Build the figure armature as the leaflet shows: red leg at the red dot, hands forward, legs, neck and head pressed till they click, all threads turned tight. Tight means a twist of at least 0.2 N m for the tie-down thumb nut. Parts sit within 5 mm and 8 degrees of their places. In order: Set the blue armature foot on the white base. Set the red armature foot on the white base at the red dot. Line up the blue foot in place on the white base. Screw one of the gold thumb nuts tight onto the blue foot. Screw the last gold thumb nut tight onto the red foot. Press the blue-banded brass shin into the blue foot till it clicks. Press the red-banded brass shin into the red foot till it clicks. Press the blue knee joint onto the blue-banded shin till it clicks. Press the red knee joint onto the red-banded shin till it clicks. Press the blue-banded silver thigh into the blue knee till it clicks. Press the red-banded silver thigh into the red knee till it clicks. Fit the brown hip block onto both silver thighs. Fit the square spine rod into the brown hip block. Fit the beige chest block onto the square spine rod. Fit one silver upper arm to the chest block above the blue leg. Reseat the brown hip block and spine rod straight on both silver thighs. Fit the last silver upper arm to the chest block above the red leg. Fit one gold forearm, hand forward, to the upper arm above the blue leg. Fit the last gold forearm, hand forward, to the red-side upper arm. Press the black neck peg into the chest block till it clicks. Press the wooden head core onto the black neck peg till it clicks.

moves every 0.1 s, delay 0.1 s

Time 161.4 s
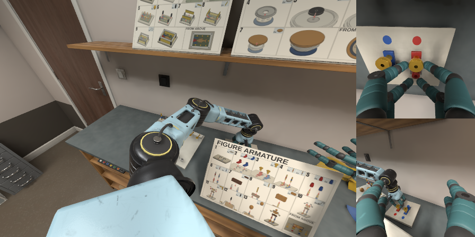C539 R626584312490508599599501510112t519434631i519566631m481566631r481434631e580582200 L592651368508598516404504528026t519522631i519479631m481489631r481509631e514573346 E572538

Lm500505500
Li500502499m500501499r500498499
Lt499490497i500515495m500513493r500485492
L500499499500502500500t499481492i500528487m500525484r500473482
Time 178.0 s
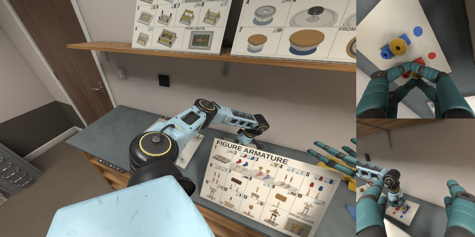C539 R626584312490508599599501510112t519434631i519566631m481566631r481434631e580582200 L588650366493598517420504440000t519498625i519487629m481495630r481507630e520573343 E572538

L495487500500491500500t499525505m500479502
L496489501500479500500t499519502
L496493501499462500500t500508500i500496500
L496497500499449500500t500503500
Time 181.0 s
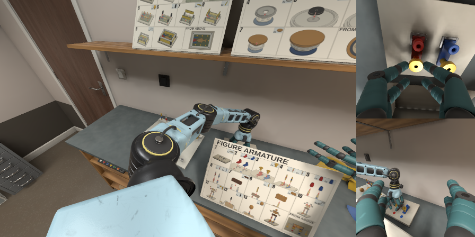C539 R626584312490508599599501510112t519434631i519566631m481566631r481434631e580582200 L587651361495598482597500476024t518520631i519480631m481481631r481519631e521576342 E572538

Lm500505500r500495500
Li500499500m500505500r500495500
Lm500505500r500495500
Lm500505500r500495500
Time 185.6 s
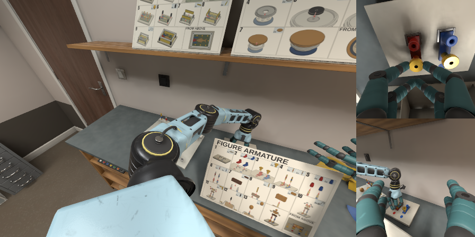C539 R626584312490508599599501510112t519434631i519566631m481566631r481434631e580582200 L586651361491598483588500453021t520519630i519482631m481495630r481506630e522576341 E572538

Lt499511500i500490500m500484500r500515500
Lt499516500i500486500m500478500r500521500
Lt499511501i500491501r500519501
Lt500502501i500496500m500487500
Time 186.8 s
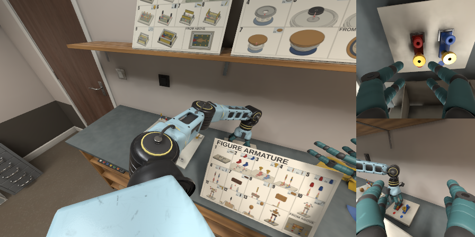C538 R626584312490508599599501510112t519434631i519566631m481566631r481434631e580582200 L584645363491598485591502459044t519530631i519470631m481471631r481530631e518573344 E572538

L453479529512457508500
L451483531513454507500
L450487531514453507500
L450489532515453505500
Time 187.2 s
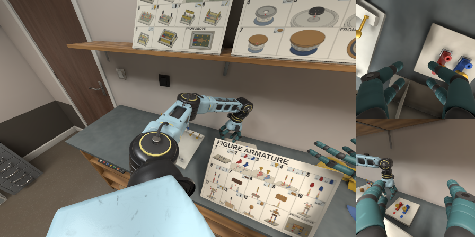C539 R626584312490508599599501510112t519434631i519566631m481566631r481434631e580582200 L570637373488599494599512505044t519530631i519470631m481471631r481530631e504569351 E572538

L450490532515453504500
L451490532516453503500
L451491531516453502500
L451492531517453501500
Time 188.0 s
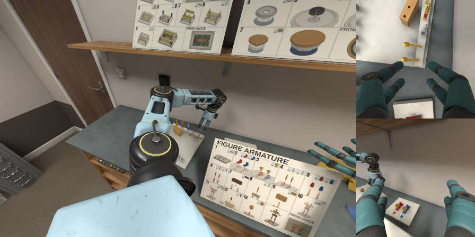C539 R627584312490508599599501510112t519434631i519566631m481566631r481434631e580582200 L536632396480597513536495593044t519530631i519470631m481471631r481530631e479564354 E572538

L451496531519455495500
L451497532520455493500
L451498532520455492500
L451498532521456491500
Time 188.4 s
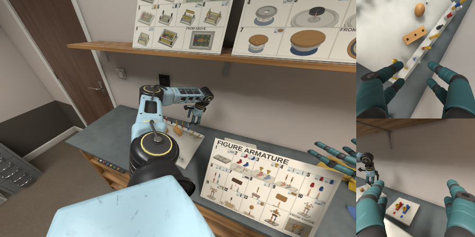C539 R627584312490508599599501510112t519434631i519566631m481566631r481434631e581582200 L519631407476594523483473595044t519530631i519470631m481471631r481530631e470562353 E572538

L450500531521457490500
Re499499503 L451501531522457489500e483500495
L450502531522458488500
L451503532523458486500
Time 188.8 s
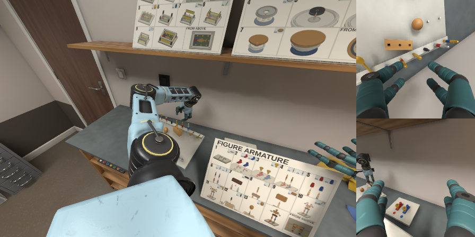C539 R627584312490508599599501510112t519434631i519566631m481566631r481434631e581582200 L502631419472591532436458564044t519530631i519470631m481470631r481530631e463560351 E572538

L451504532523459485500
L451504532523459484500
L451505531524460483500
L450505531524461483500
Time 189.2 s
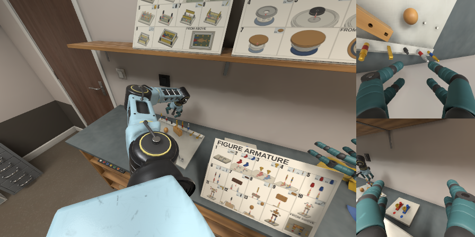C539 R627584312490508599599501510112t519434631i519566631m481566631r481434631e581582200 L486633431469586541409461513044t519530631i519470631m481471631r481530631e459561349 E572538

L452505530524463482500
L455505529523466483500
L463505524520472485500
L473505517515480488500
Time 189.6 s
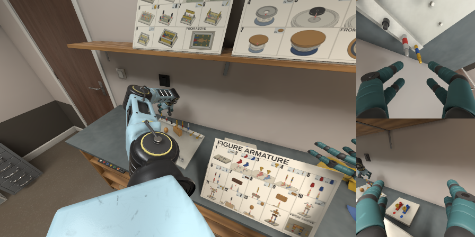C539 R627584312490508599599501510112t519434631i519566631m481566631r481434631e581582200 L469635442466580549409484462044t519530631i519470631m481471631r481530631e459561349 E572538

L484504510510488493500
L492502504505494496500
hold
hold
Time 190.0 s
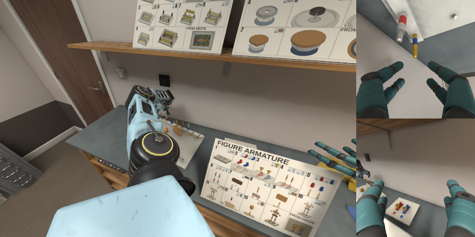C539 R627584312490508599599501510112t519434631i519566631m481566631r481434631e581582200 L462637447465577553417500445044t519530631i519470631m481471631r481530631e461562350 E572538

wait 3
L500499497
L501499497
hold
hold
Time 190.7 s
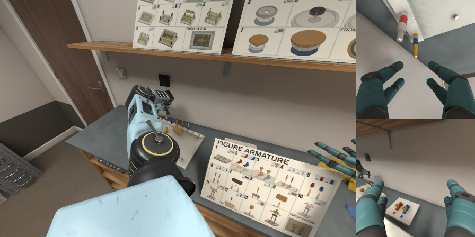C539 R627584312490508599599501510112t519434631i519566631m481566631r481434631e581582200 L462637447465577553417501444044t519530631i519470631m481471631r481530631e461562350 E572538

hold
hold
Le501504499
L499499498
Le500508499
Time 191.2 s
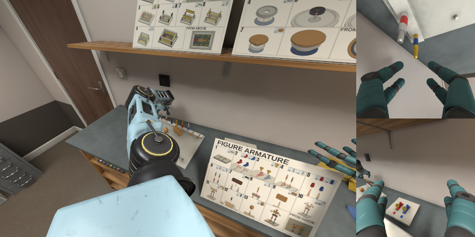C539 R627584312490508599599501510112t519434631i519566631m481566631r481434631e581581200 L462637447465577553417501444044t519530631i519470631m481471631r481530631e461562350 E572538

Re498499502 Le497511498
hold
Le496514496
Le497515497
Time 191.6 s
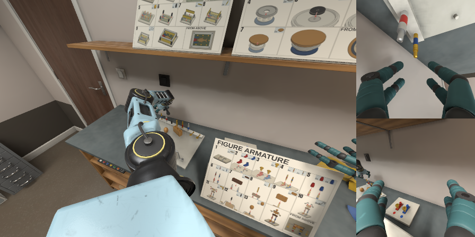C539 R627584312490508599599501510112t519434631i519566631m481566631r481434631e581582200 L462637447465577553417501444044t519530631i519470631m481471631r481530631e460565349 E572538

Le497517497
Le498517497
Le498519496
Le499521496
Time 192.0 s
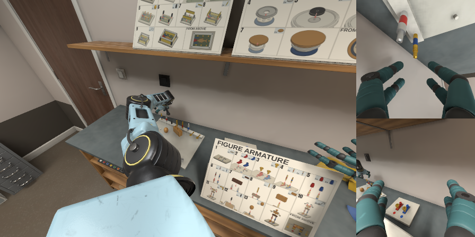C539 R627584312490508599599501510112t519434631i519566631m481566631r481434631e581582200 L462637447465577553417501444044t519530631i519470631m481471631r481530631e458571348 E572538

L500500497t500497500i500502500m500502500r500498500e500523495
L500505497500500500500t500495500i500505500m500504500r500495500e504520497
L499511498t500495500e509527496
L500518498t500494500i500505500m500504500r500495500e514532495
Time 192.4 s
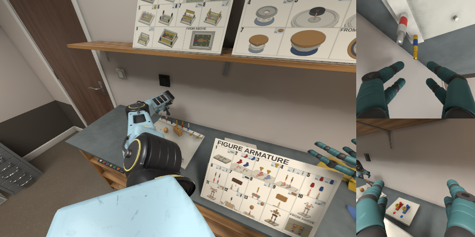C539 R627584312490508599599501510112t519434631i519566631m481566631r481434631e581582200 L462638447465577553417500444038t519527631i519472631m481472631r481528631e458578346 E572538

L501521498500500500500t500494500i500505500m500504500r500495500e518533495
L502520497t500494500i500505500m500504500r500495500e517526496
L501516498t500494500i500505500m500504500r500495500e515517498
L500510497t500494500i500505500m500504500r500495500e510510499
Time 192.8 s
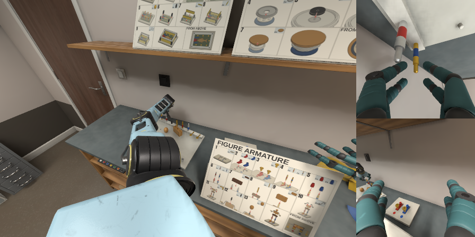C539 R627584312490508599599501510112t519434631i519566631m481566631r481434631e581582200 L462645447465577553417500444026t519520631i519478631m481477631r481522631e462588344 E572538

Lt500494500i500505500m500504500r500495500e506505500
Lt500494500i500505500m500504500r500495500
Lt500494500i500505500m500504500r500495500
Lt500494500i500505500m500504500r500495500
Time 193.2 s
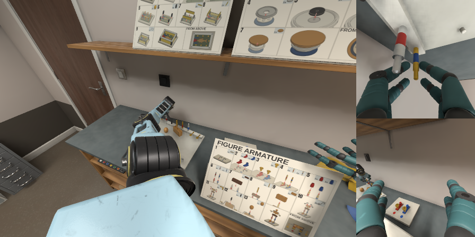C539 R627584312490508599599501510112t519434631i519566631m481566631r481434631e581582200 L462647447464577553417500444014t519513631i519483631m481481631r481517631e464591344 E572538

Lt500494500i500505500m500504500r500495500
Lt500499499i500501500m500499500r500495500
Lt500500499r500495500
Li500500499r500495500
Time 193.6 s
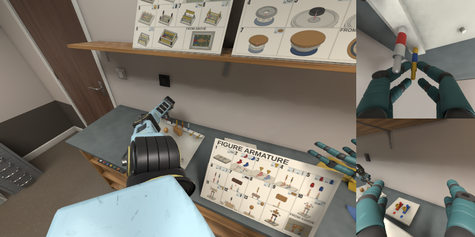C539 R627584312490508599599501510112t519434631i519566631m481566631r481434631e581582201 L462647447464577553417500444009t519510632i519485632m481484631r481512631e464591344 E572538

Lr500495500
Lr500495500
Lt500494497i500511496m500509497r500491496
Lt500485493i500524489m500523490r500480488
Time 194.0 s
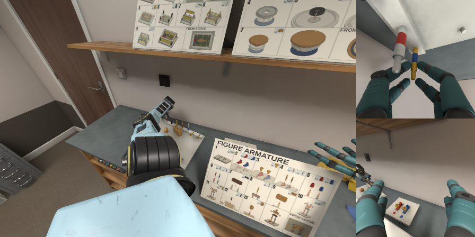C539 R627584312490508599599501510112t519434631i519566631m481566631r481434631e581582200 L462647447464577553417500444009t519510631i519484631m481482631r481506631e464591344 E572538

Lt500478488i500534480m500533482r500471479
Lt500478487i500533479m500528483
Li500533479
L499498498
hold
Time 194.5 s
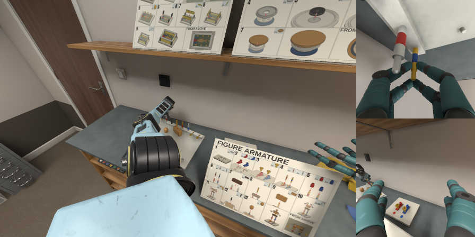C539 R627584312490508599599501510112t519434631i519566631m481566631r481434631e581582200 L462647447464577553417500444004t519508630i519487630m481490628r481500628e464591344 E572538

hold
L498489498
L499479498e491488503
L501464497499501500500e484478504
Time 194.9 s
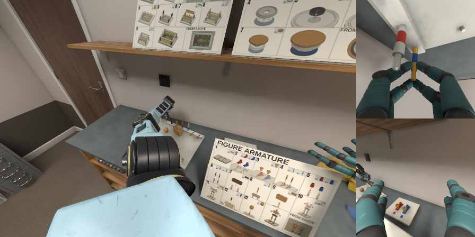C539 R627584312490508599599501510112t519434631i519566631m481566631r481434631e580582200 L462645447464577553417500444004t519508630i519487630m481490628r481500628e464590344 E572538

L505453494499502500500e480472505
L515447489497505500500
L525447484496508500500
L536453478494511499500
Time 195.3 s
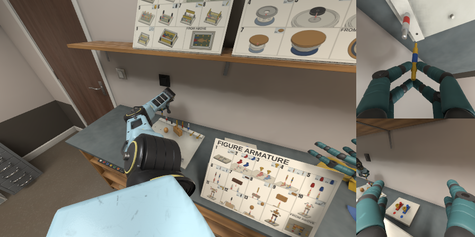C539 R627584312490508599599501510112t519434631i519566631m481566631r481434631e581582200 L465630445466578553415499447004t519508630i519487630m481490628r481500628e457583344 E572538

L544459474493513499500
L551466470492516499500e500497501
L556472468492518499500e503498502
L560479465492520499500e505497504
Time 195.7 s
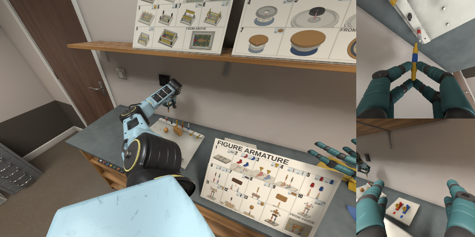C539 R627584312490508599599501510112t519434631i519566631m481566631r481434631e581582201 L481617437476582552408497462004t519508630i519487630m481490628r481500628e454581343 E572538

L563483464492521498500e506495505
L565488463493522498500e508494506
L566490462493523498500e510492507
L566493462494524497500
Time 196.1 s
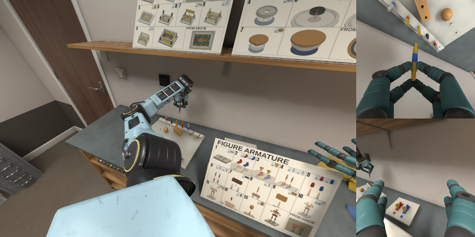C539 R627584312490508599599501510112t519434631i519566631m481566631r481434631e581582200 L503611425489586549401496486004t519508630i519487630m481490628r481500628e455580345 E572538

L566494462495524497500
L566495462496524496500e511474511
L567496461497524496500e513467512
L567499461498524496500e517467512
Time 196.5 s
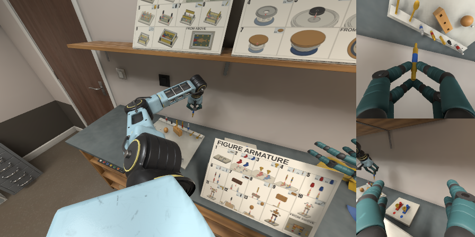C539 R627584312490508599599501510112t519434631i519566631m481566631r481434631e580582200 L526610413505589546401498514004t519508630i519487630m481490628r481500628e458575347 E572538

L568501460499524496500
L568503461499524496500
L567503461500524495500
L567505462502524495500
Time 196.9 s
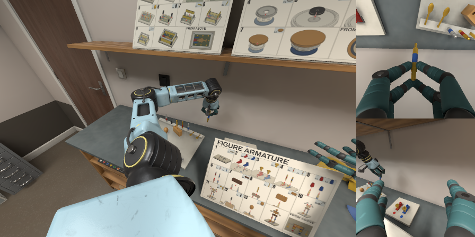C539 R627584312490508599599501510112t519434631i519566631m481566631r481434631e580582200 L550611400520589542408501540004t519508630i519487630m481490628r481500628e465565351 E572538

L566506462503524494500
L565508462504523494500
L564509463504523494500e540490504
L563512464505522494500e542493501
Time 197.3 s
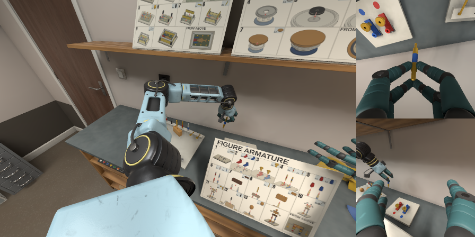C539 R627584312490508599599501510112t519434631i519566631m481566631r481434631e580582200 L573613388535586538423504563004t519508630i519487630m481490628r481500628e477558354 E572538

L561515465506521494500
L557518467506519494500
L553522469506518494500
L546528473506516495500
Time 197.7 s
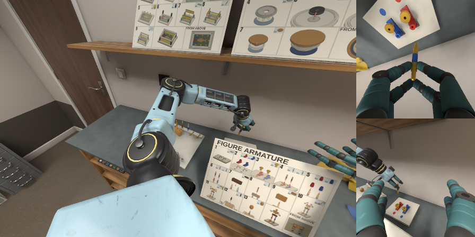C539 R626584312490508599599501510112t519434631i519566631m481566631r481434631e580582200 L594619377548581533440503580004t519508630i519487630m481490628r481500628e491556354 E572538

L538532477506513495500
L525531484504509496500
L514526491
L505516496t499480489i501534479
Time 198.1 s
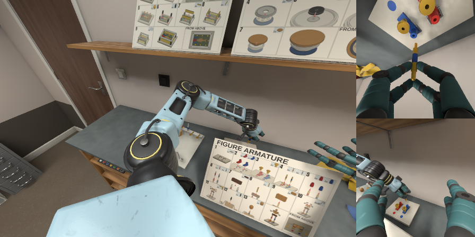C539 R626584312490508599599501510112t519434631i519566631m481566631r481434631e580582200 L606630370556577530452500588004t519508630i519487630m481490628r481500628e503558352 E572538

L500507498501501499500
hold
hold
hold
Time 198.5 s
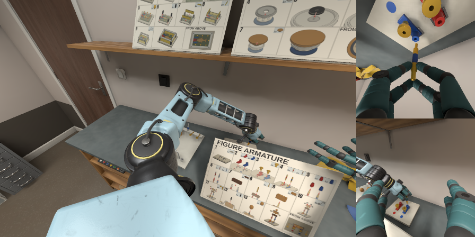C539 R626584312490508599599501510112t519434631i519566631m481566631r481434631e580582200 L607633369557576530453500588004t518508630i519487630m481490628r481500628e505560351 E572538

hold
hold
L499499499
L499499500
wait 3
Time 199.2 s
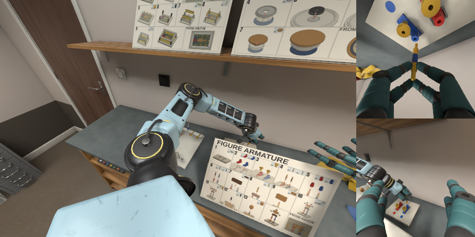C539 R626584312490508599599501510112t519434631i519566631m481566631r481434631e580582200 L607633370557576530453500588004t518508630i519487630m481490628r481500628e505560351 E572538

L499499498499500500500
L499499499496500499500
L499499501493500498500
L499501501494500498500
L499503500496500499500
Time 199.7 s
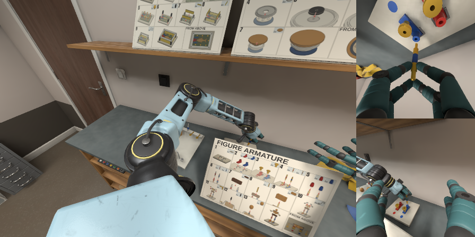C539 R626584312490508599599501510112t519434631i519566631m481566631r481434631e580582200 L607634370558577526453505588004t518508630i519487630m481490628r481500628e505560351 E572538

L499504499
L499505498
L499505498
L498505498
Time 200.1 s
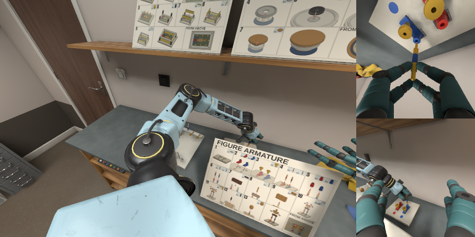C539 R626584312490508599599501510112t519434631i519566631m481566631r481434631e580582200 L607635370558577524453508588004t518508630i519487630m481490628r481500628e505561351 E572538

L498505498
L499505498
L499505498
L500505498
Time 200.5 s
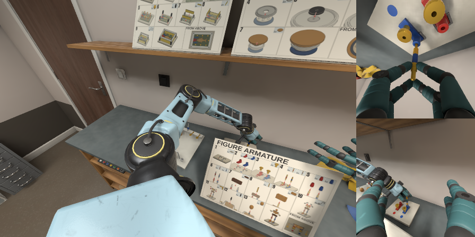C539 R626584312490508599599501510112t519434631i519566631m481566631r481434631e580582200 L607638370558578524453508588004t518508630i519487630m481490628r481500628e506562351 E572538

L499505499
L499505499
hold
Lt501480489i499534478
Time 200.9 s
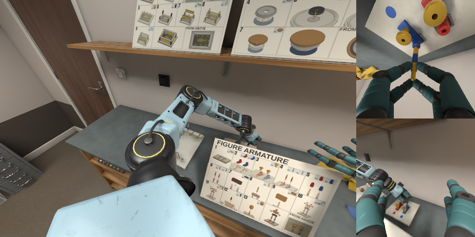C539 R626584312490508599599501510112t519434631i519566631m481566631r481434631e580582200 L607640370558578524453508588004t518508630i519487630m481490628r481500628e506563351 E572538

hold
L499499498
hold
hold
hold
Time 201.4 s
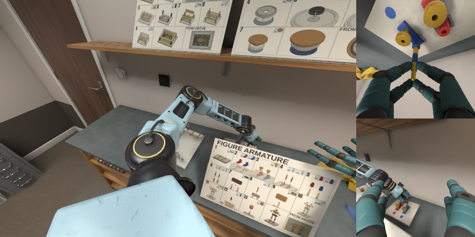C539 R626584312490508599599501510112t519434631i519566631m481566631r481434631e580582200 L607640370558578524453507588004t519508630i519487630m481490628r481500628e506563351 E572538

L499499498
L499501498
L499504498
L499505498
L499507498
L499509499
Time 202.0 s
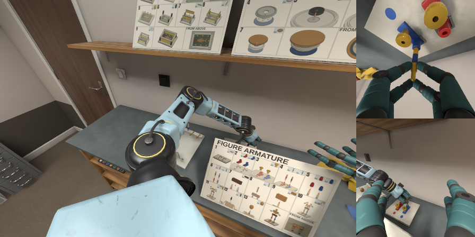C538 R626584312490508599599500510112t519434631i519566631m481566631r481434631e580582201 L608641370558577524453508588004t519508630i519487630m481490628r481500628e507563351 E572538

L499511500
L499512500
hold
Lt500479488i500533479
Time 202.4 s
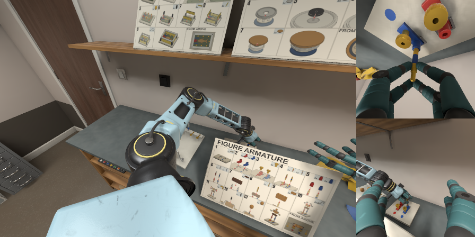C538 R627584313490508599599500510112t519434631i519566631m481566631r481434631e581582202 L608641371559577524453508588004t519507629i519487630m481490628r481500628e508564351 E572538

hold
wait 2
L501500500500500500500
hold
L501501500
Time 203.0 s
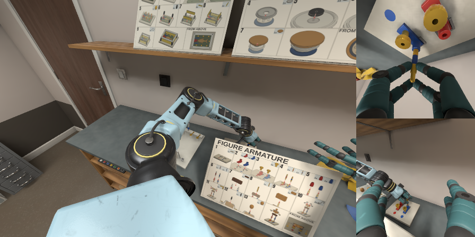C538 R627584313490508599599500510112t519434631i519566631m481566631r481434631e581582202 L608641371559577524453508588004t518507629i519487630m481490628r481500628e508564351 E572538

hold
hold
L500499498500500500500
Lr500477482
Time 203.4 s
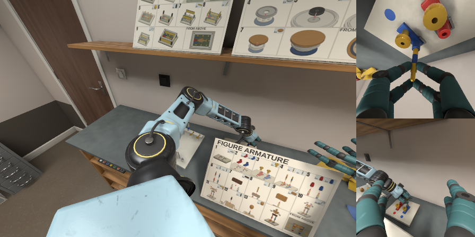C538 R627584313490508599599500510112t519434631i519566631m481566631r481434631e581582201 L608641371559577524453508588004t518507629i519487630m481490628r481500628e507564351 E572538

Lm500525484
Lr500478482
L499499498m500524484
Lm500523484r500479482
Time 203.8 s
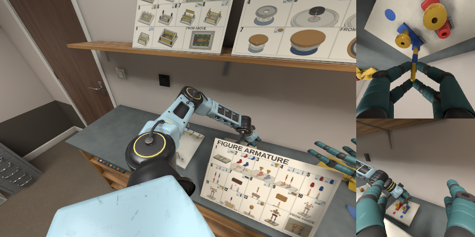C539 R627584312490508599599501510112t519434631i519566631m481566631r481434631e580582201 L607641370558578524453508588004t518507629i519487630m481490628r481500627e507564351 E572538

Lm500522484r500480482
hold
Lt500484492i500527486m500515490r500486488
L500505498t500494498i500510496m500501498r500499497
L500510498501500500500t500501500i500499500m500492501r500507501
L500510498t500503500i500497500m500490502r500509502
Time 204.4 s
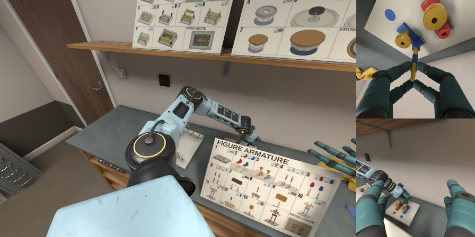C539 R626584312490508599599501510112t519434631i519566631m481566631r481434631e580582200 L607641370558578524453508588005t518507629i519487631m481490626r481501625e507564351 E572538

Lt500505500i500495500m500489502r500510502
L501503499t500520500i500482500m500479503r500524504
Lt500524500m500484503r500523504
Lt500516501i500489500m500490502r500519503
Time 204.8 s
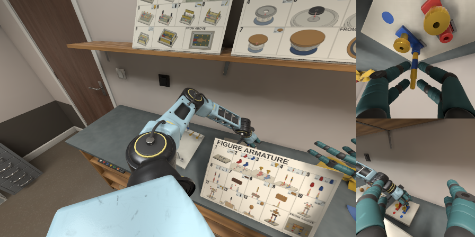C539 R626584312490508599599501510112t519434631i519566631m481566631r481434631e580582201 L607644370558578524453507588017t518515630i519481631m481478628r481513627e507565350 E572538

hold
Lt500499501m500500501
L499498499r500502501
L499491499
